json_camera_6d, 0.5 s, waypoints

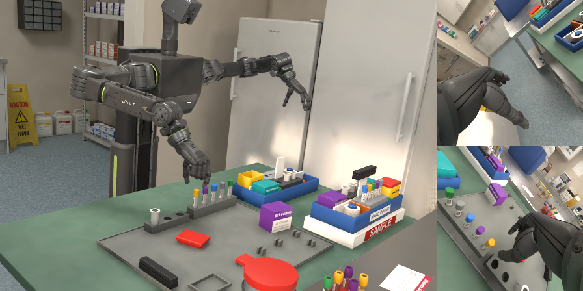R -63 100 1244, -8 96 27, 88 20 -44, 25, tips 13 13 104, 13 66 105, 5 36 62, -8 33 56, -18 33 50. L 322 -165 1917, -9 96 26, -82 -22 53, 81, tips 13 10 103, 18 -89 104, 3 -90 105, -11 -90 102, -24 -88 86. Base. Camera 552, 9 -96 -27
{"right": {"position": [-0.063, 0.100, 1.244], "rotation": [0.473, -0.203, 0.857, 0.877, 0.197, -0.438], "gripper": 0.025, "thumb": [0.013, 0.013, 0.104], "index": [0.013, 0.066, 0.105], "middle": [0.005, 0.036, 0.062], "ring": [-0.008, 0.033, 0.056], "little": [-0.018, 0.033, 0.050]}, "left": {"position": [0.322, -0.165, 1.917], "rotation": [-0.565, 0.170, -0.807, -0.820, -0.222, 0.527], "gripper": 0.081, "thumb": [0.013, 0.010, 0.103], "index": [0.018, -0.089, 0.104], "middle": [0.003, -0.090, 0.105], "ring": [-0.011, -0.090, 0.102], "little": [-0.024, -0.088, 0.086]}, "base": [0.000, 0.000, 0.000]}

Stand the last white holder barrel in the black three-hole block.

{"right": {"position": [-0.162, 0.136, 1.163], "rotation": [0.395, -0.210, 0.894, 0.914, 0.184, -0.361], "gripper": 0.026, "thumb": [0.013, 0.013, 0.104], "index": [0.013, 0.066, 0.105], "middle": [0.005, 0.036, 0.062], "ring": [-0.008, 0.034, 0.056], "little": [-0.017, 0.033, 0.050]}, "left": {"position": [0.322, -0.164, 1.917], "rotation": [-0.565, 0.170, -0.808, -0.820, -0.222, 0.527], "gripper": 0.081, "thumb": [0.013, 0.010, 0.103], "index": [0.018, -0.089, 0.104], "middle": [0.003, -0.090, 0.105], "ring": [-0.011, -0.090, 0.102], "little": [-0.024, -0.088, 0.086]}, "base": [0.000, 0.000, 0.000]}
